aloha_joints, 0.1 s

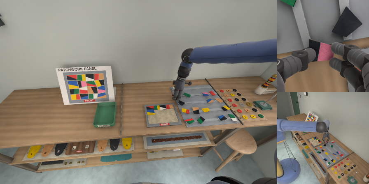R joints 101 50 -120 102 -67 2 -24, 747 -373 46, 1 0 -100, -97 26 -1, 25, tips 0 -24 177, 15 23 178, -15 23 179. Torso joints 713. Base. Head -5 45. Camera 138 -14 726, 70 -5 -71, -8 -100 0
[1.763, 0.869, -2.090, 1.779, -1.177, 0.036, -0.426, 0.16, 0.000, -0.024, 0.177, 0.015, 0.023, 0.178, -0.015, 0.023, 0.179, 0.713, 0.000, 0.000, 0.000, -0.080, 0.781]

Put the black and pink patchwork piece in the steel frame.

[1.786, 0.850, -2.121, 1.846, -1.156, 0.027, -0.663, 0.07, 0.000, -0.013, 0.173, 0.015, 0.014, 0.175, -0.015, 0.013, 0.176, 0.712, 0.000, 0.000, 0.000, -0.079, 0.780]
